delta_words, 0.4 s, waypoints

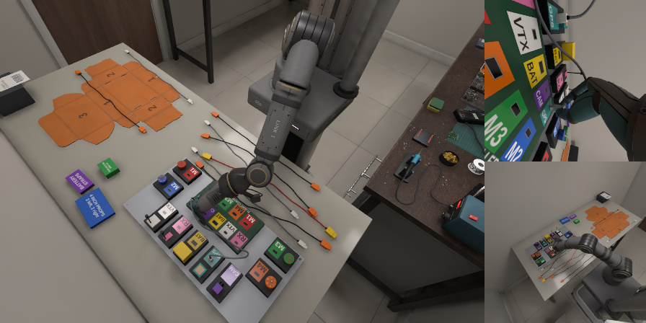R -96 649 316, -55 74 38, -64 -9 -76, 0, tips 12 32 104, 14 48 105, 5 37 53. Base. Camera 696, 4 82 58, 100 -5 0

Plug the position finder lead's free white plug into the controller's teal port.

R down 5 away 1 tipnear 2 cw 1 tipleft 2t503517493i503484493m500500500
